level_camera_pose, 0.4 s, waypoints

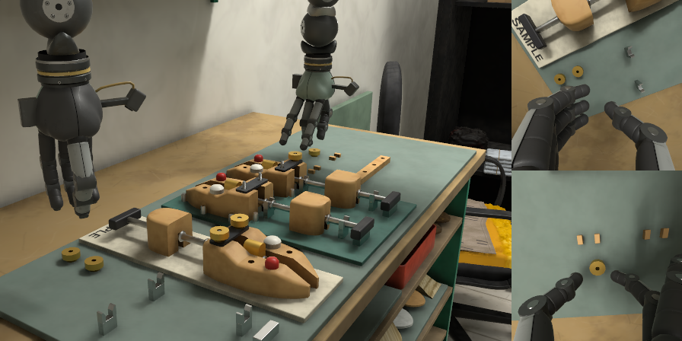R 133 363 1222, 0 100 0, -54 0 -84, 37, tips 0 -28 145, 23 97 134, 0 26 146, -23 102 129. L -220 281 664, 0 100 0, 49 0 -87, 20, tips 0 19 145, 23 -18 147, 0 -18 147, -23 -18 147. Base. Camera 1320, 0 34 94, 100 -1 0
R533591555500600500446500416037t500500500i500500500m500500500r500500500 L445570416500600500549500413020t500500500i500500500m500500500r500500500 B500500500

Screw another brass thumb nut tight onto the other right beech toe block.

R533598555500600500446500416037t500499500i500505495 L445570416500600500549500413019
